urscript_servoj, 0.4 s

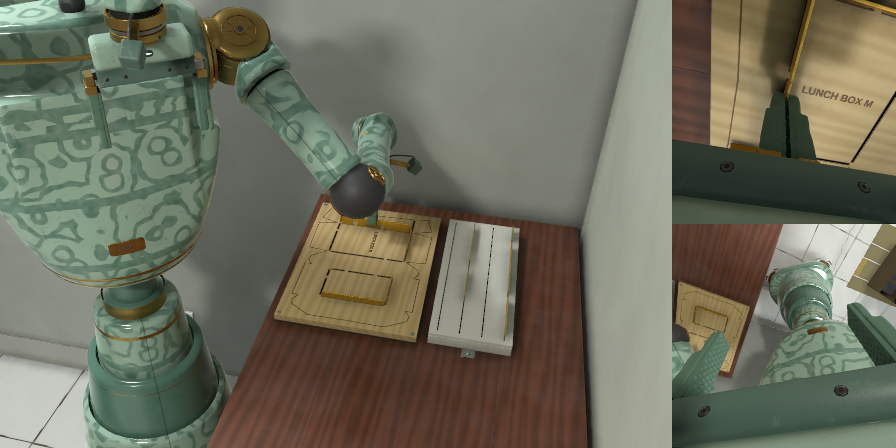R joints 135 2 -93 82 -88 116 -138, 344 55 513, 0 0 -100, 0 -100 0, 110. L joints 56 21 135 117 -15 -100 -68, 11 517 24, 0 1 -100, 82 -57 0, 1. Torso joints 429. Base. Camera 1180 -36 961, -75 30 -59, 37 93 0
servoj([2.3565, 0.0341, -1.6145, 1.4302, -1.5281, 2.0281, -2.4083]) # right
rq_move(0) # right
servoj([0.9856, 0.3628, 2.3484, 2.0376, -0.2619, -1.7532, -1.1888]) # left
rq_move(253) # left
set_torso([0.429])
set_base([0.000, 0.000, 0.0000])

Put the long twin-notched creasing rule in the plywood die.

servoj([2.3573, 0.0298, -1.6147, 1.4258, -1.5281, 2.0294, -2.4092]) # right
servoj([0.9656, 0.3562, 2.3682, 2.0051, -0.2513, -1.7294, -1.1859]) # left
rq_move(255) # left
set_base([0.000, 0.000, -0.0001])
